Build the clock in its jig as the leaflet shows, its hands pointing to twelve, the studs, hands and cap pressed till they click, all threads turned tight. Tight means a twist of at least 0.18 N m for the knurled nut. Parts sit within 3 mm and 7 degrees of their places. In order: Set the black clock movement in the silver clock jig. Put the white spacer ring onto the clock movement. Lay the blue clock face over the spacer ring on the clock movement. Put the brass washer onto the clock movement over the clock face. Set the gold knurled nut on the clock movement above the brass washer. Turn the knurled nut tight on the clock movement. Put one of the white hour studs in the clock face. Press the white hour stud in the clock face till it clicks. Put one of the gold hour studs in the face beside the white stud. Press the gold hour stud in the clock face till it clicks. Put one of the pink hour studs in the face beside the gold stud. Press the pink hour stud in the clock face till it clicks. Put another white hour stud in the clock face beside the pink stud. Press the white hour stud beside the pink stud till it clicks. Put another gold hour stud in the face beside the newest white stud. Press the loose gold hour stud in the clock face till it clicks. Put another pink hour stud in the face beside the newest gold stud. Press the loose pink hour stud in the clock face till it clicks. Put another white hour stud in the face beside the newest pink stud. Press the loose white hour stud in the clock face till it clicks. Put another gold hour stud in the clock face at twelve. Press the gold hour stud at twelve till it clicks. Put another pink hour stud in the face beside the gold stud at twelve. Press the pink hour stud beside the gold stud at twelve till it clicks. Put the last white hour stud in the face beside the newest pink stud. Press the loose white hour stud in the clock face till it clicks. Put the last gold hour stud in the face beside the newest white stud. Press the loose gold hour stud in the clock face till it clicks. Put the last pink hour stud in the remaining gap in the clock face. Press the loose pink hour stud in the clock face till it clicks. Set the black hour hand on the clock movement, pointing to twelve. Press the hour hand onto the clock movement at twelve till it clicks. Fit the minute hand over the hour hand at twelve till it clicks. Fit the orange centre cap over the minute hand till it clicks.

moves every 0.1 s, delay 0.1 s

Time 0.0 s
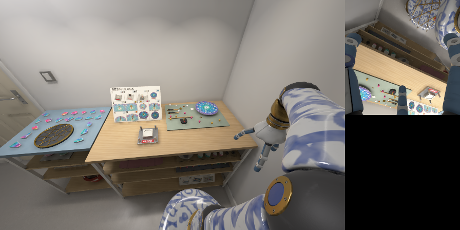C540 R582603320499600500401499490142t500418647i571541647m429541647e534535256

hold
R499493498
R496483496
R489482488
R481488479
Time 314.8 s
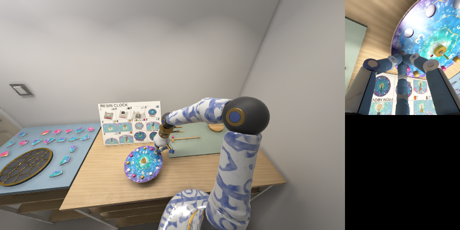C540 R477652352471596497405471488001t500492647i507504647m493504647e542546307

Rt500504498i494496497m506496497
R500502500t500505498
R499504500
R499504500m506497497
R499505499
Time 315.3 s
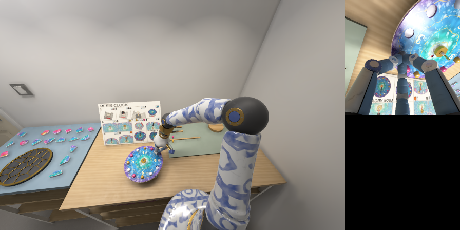C540 R477653352471596497405471488000t500492647i506504647m493504647e542546307

R498508499
R497510500497500500500
R497511501493499499500t500507496i491495495m509496495
R497512501495499497500
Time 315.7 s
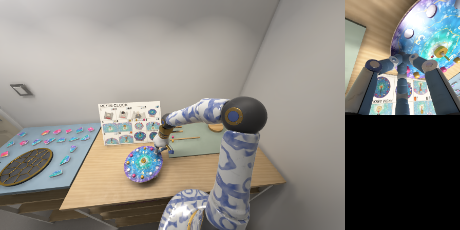C540 R476653352471596496405471489000t500492647i507503647m493503647e542547309

R496513498503500493500
R496513497508501495500
R497513497509501503500t500506497
R499513498507501506500
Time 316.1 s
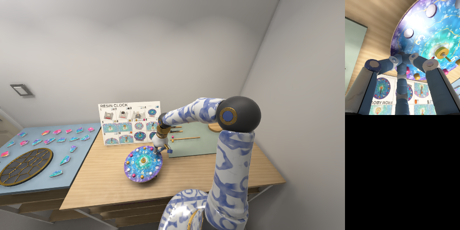C540 R476653352476597498404476488000t500492647i507502646m493502646e539546309

R499513499
R498513500500500501500
hold
hold
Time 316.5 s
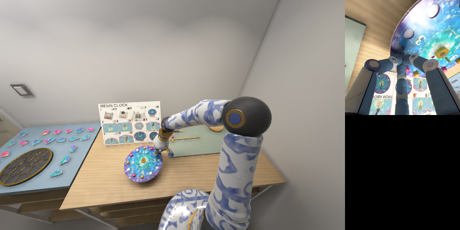C540 R476654352470595505405471487000t500492647i506503645m492502646e541545305

R499504501495500499500
R502495503492499498500i492496497m509497496
R505485506494501498500t500502498i497499498m505499497
R508479510499504498500t500493499i505504499m495504499
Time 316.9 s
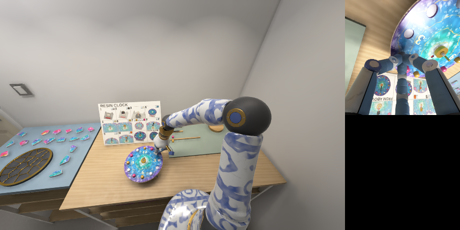C540 R477653351471596499405471488000t500492647i506503646m494503647e543546306

R515489521503509496500t500487500i511507500m489507500
R522504531506514493500i511507501
R525512536507516493500m492505501
R524515535507516493500
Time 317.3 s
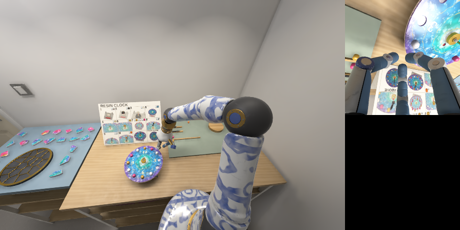C540 R483649360477597504403477500018t500482646i514508646m486508646e541545304

R524518535508517494500t500499500
R524521534509517494500
R523521532510516495500
R522521530509515496500
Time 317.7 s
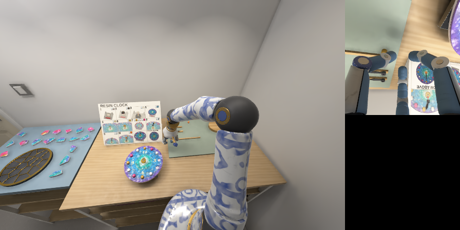C540 R494656375488597519404484521026t500479647i518511647m482511647e537547309

R514513519506510498500
R505504507503504499500
hold
hold
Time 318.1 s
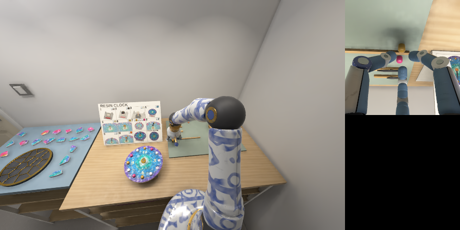C540 R500661384495596528407485534026t500479647i518511647m482511647e533549312

R501508500
R501515500
R501515500
R500510500
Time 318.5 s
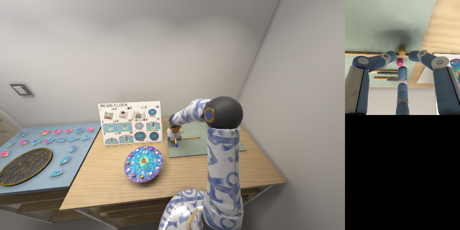C540 R500665384495596529407485534026t500479647i518511647m482511647e532550314

R500508500
R500508500
R500505500
hold
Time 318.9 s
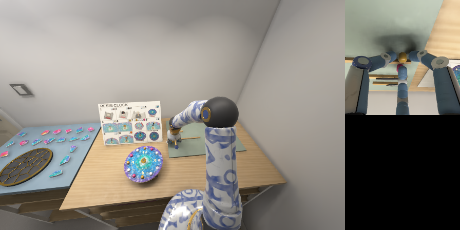C540 R500669384495596529407485534026t500479647i518511647m482511647e531552316

hold
Rt500503500i497498500m502498500
Rt500505500i495497500m504497500
Rt500505500m504497500
Rt500505500i495497500m505497500
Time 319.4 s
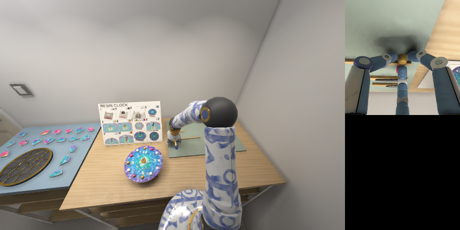C540 R500669384495596529407485534021t500482647i516509647m483509647e531552316

Rt500505500i495497500m505497500
Rt500505500i495497500m505497500
Rt500502499i497498498m503498498
Rt500506497i492495495m508495495
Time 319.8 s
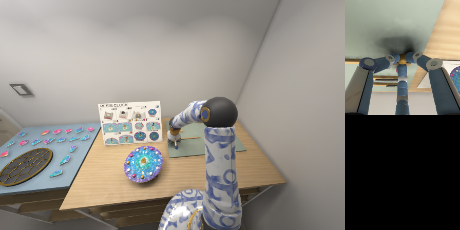C540 R500669384495596529407485534012t500486647i512507648m487507648e531552316

Rt500510494i487492491m513493491
Rt500511494i486492491m514492491
Rm513493492
hold
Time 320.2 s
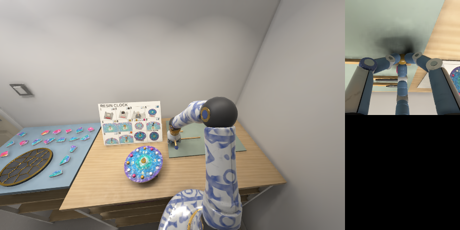C540 R500669384495596529407485534010t500487646i511506646m488506646e531552316

hold
R499488498
R497475493500499500500
R492471480500494500500
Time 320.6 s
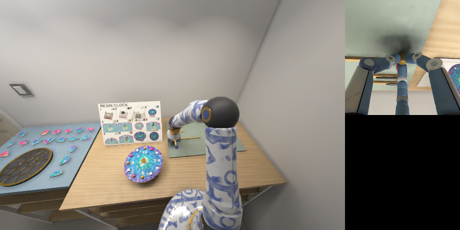C540 R500666384495596529407485533010t500487646i511507646m488506646e532551315

R486474468499489500500
R481478460499486500500
R480482457499485500500
R479485455500485500500
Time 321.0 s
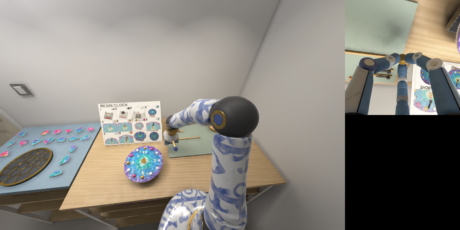C540 R493655370491596527403485518010t500487646i511507646m488506646e533544303

R479488454500485500500
R478490453499485500500
R478494455499485500500
R482501463500488500500
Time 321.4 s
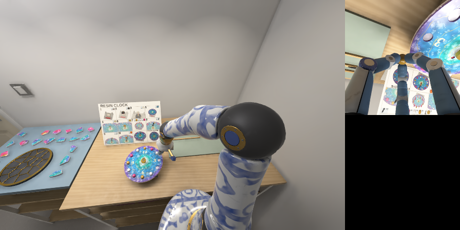C540 R485651350485596525401486497010t500487646i511507646m488506646e532538288

R487507472500491501500
R493506485499495501500
R498503495
hold
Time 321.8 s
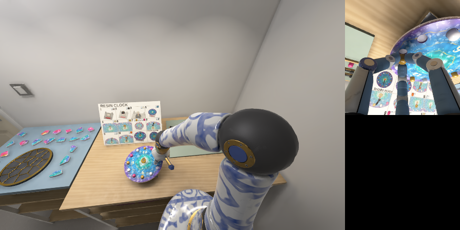C540 R480652341482596524402485486010t500487646i511507646m488506646e530537281

hold
R500503500
R500506499
R500506499
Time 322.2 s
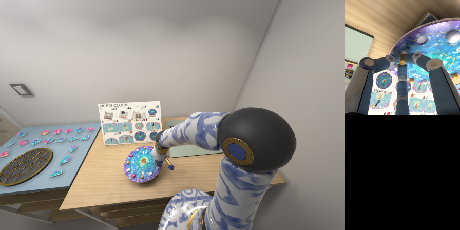C540 R480653340482596523402485486010t500487646i511507646m488506646e530537282

R501505500
hold
R500501500
R498500500
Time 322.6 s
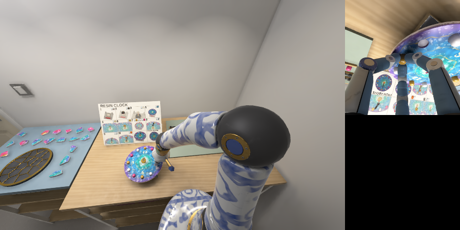C540 R480655340482596523402485486010t500487646i511507646m488506646e530537284

R497500500
hold
hold
Rt500508496i491494495m510495495
Rt500503499i497498499m503498499
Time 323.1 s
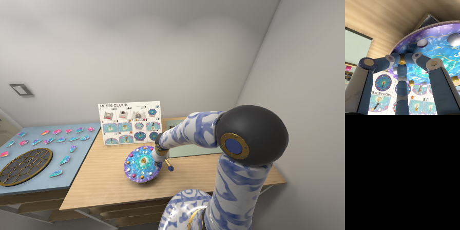C540 R480655340482596523402485486010t500487646i511506646m488506646e530537285

Rt500499500i500501500m499500500
Rt500499500i501501500m499501500
R499500500t500498500i501501500m499501500
Rt500498500i502501500m498501500
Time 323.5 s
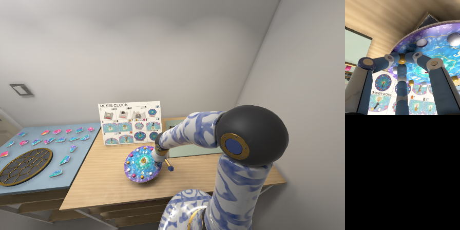C540 R479655340482596523402485486013t500485647i512507647m487507647e530537285

Rt500495500i505503500m496503500
Rt500494500
Rt500494500
Ri503501500
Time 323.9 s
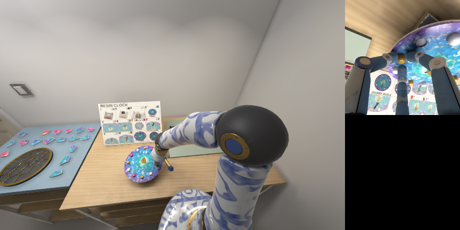C540 R479655340482596523402485486021t500481646i515509647m484509646e530537285

R501500500499500500500t500496501i502501500
R503496502493499503500i502501500
R506492503486498506500t500500501i498499500m502499500
R507492504482497508500t500504500i496498500m504498500e527508526
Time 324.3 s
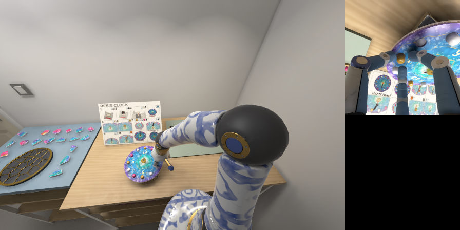C540 R480655340481596519402483486026t500477646i518510647m483510647e531537286

R505495504482497508500t500505500
R503498503489498505500t500505500i497498500
Rt500501500i499499500
R500500499t500515492i480489488m520489488
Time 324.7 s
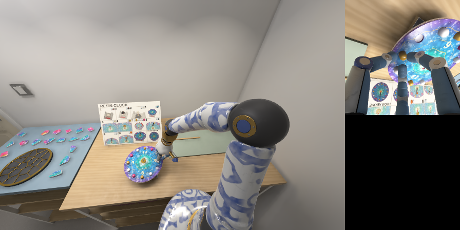C540 R481652341471596497405471488018t500482647i514508647m486508647e541541295

Rt500502500i498499500m502499500
Rt500502502i499499502m501499502
Ri502502504m498502504
Rt500503501i498499501m502499501
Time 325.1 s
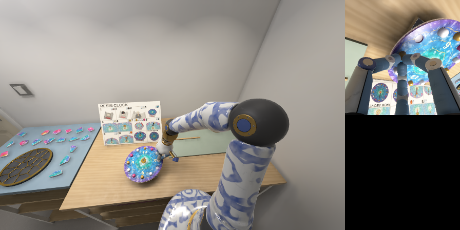C540 R481652341471596496405471488006t500487646i509505645m492504645e541541296

Rt500505500i496498500m504498500
Rt500506500i495498500m505498500
Rt500506500i496498500m504498500
R500502500t500507497i492496496m508496496
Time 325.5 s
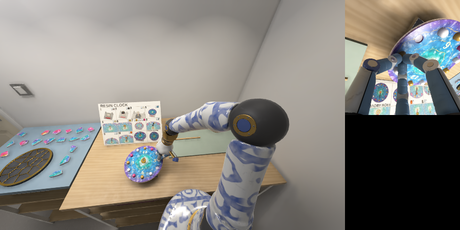C540 R481652341471596497405471488001t500491647i507504647m493504647e541541296

R499503500t500506497i493496496m507496496
R499504500i493496496
R499505499
R498508499
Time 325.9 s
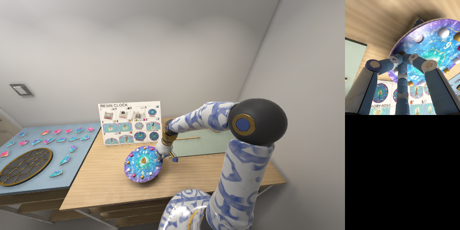C540 R481653341471596497405471488000t500493647i507503647m494503647e541541297

R498511499499500500500
R498512500495500499500
R497512501492499498500
R496513499498499495500t500508497i490495496m510495496
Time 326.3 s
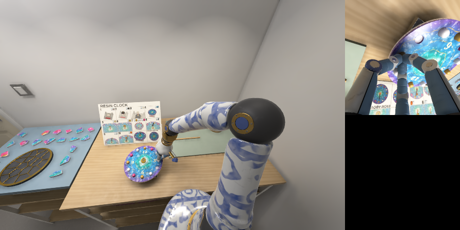C540 R480654341471595495405470489000t500492647i507503647m494503646e541542299

R495514497506500493500t500508496
R496514496510501498500
R498515497509502505500i490496496
R499515498505501506500
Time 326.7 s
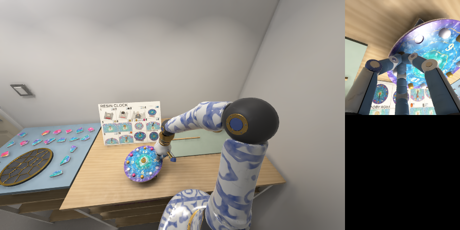C540 R480654341475597500404475487000t500492648i507501646m493501646e538541297

hold
hold
hold
R500506501495499498500
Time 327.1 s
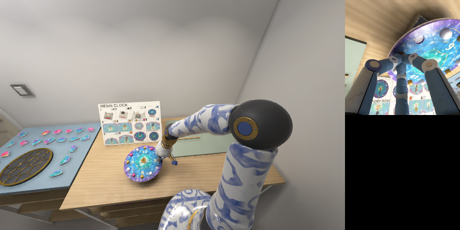C540 R480654341469595505405470487000t500492647i506502646m493502646e539540294

R502496503491499498500
R503486507493501498500t500503497i496499497m505499497
R505480513497503498500t500493499i505504499m495503499
R509487527498507495500t500488499i511507499m489507499
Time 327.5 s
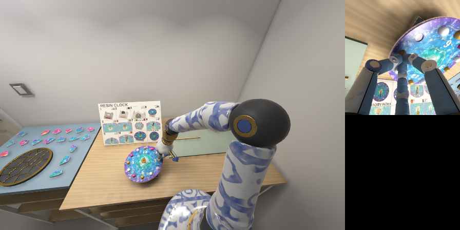C540 R482651341471596497405471489000t500492647i506503647m494503647e541540294

R514499542498511493500t500488500i511507500m489507500
R516507549498513492500
R516509549498514492500
R516512548499514492500m498501500
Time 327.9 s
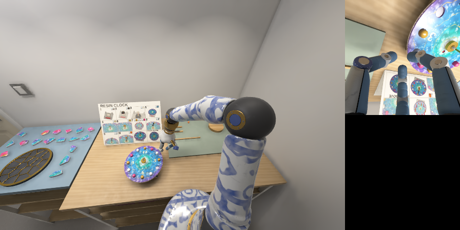C540 R487649357479598497402479504023t500480646i517509646m484509646e541544303

R516515549500514492500
R516517548500514492500
R516519548501515491500
R515520547501515492500
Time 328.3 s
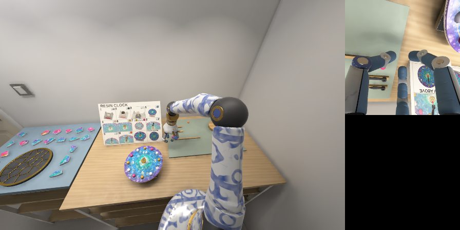C540 R494654378490599498403491524026t500479646i518510646m482510646e538554318

R514519543502513493500
R509512528502508495500
R503504510
hold
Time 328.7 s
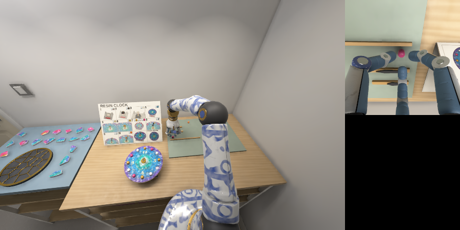C540 R499662394500600499408500540026t500479646i518510646m482510646e533564329

hold
R500507500
R501514500
R501514500
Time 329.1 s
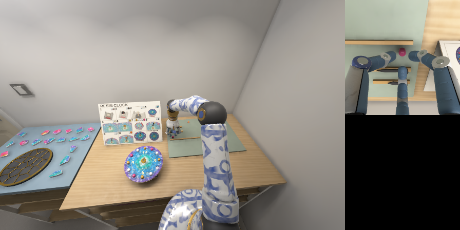C540 R499662395500600500409500540026t500479646i518510646m482510646e533564330

R500511500
R500509499
R500508499
R500505500
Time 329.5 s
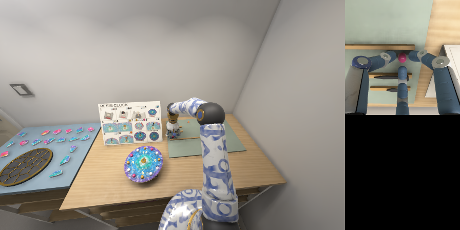C540 R500668394500600500409500540026t500479646i518510646m482510646e532566331

hold
hold
Rt500502500i498499500m502499500
Rt500505500i496498500m504498500
hold
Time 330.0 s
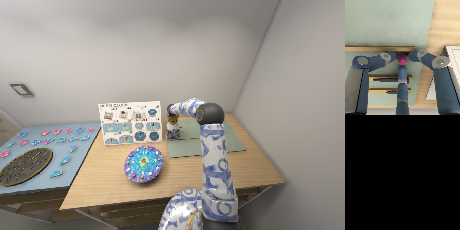C540 R499669394500600500409500540025t500479646i518510646m482510646e532567332

Rt500505500i496498500m504498500
Rt500505500i496498500m504498500
Ri496498500m504497500
Rt500501500i496497500m500499500
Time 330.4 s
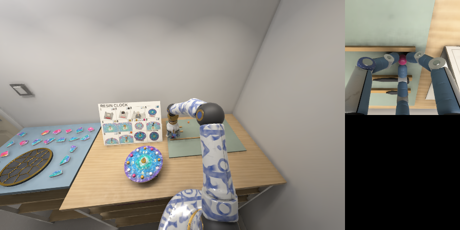C540 R499669394500600500409500540014t500486647i513508647m487508647e532567332

Rt500503499i497498498m504497498
Rt500507497i492495495m509495495
Rt500511494i488493492m515492491
Rt500511494
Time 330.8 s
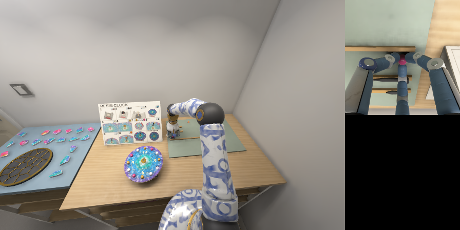C540 R499669394500600500409500540012t500486647i512507646m487507647e532567332

Ri488493493
hold
hold
R499485496
R497472489500498500500
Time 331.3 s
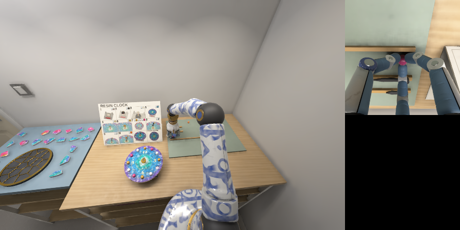C540 R499669394500600500409500540010t500487646i511507646m488507646e532567332

R491472472500493500500e504476478
R485478457499489500500
R482482448499487500500
R482484447500487500500
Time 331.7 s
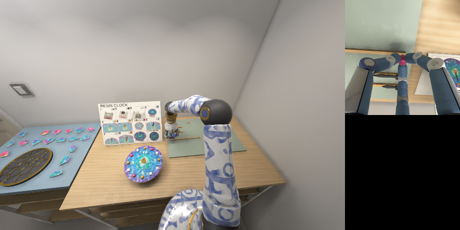C540 R496659383500600500405500532010t500487646i511507646m488507646e533557323

R482486446499487500500
R482486446499487500500
R482486447499487500500
R482486446499488500500
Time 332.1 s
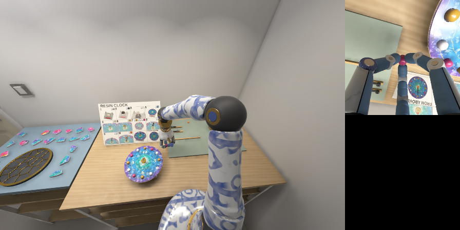C540 R489653361500600501401500514010t500487646i511507646m488507646e532546308

R481491446499487500500
R482498447499487500500
R485507455499489500500
R488514466499492500500
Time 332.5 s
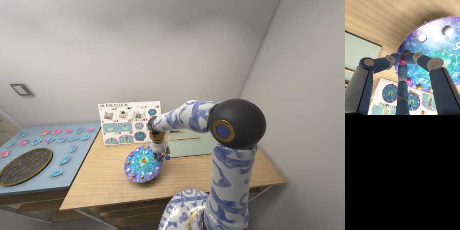C540 R481649339500600501400500495010t500487646i511507646m488507646e529539293

R493511482
hold
R500500499499500501500
hold
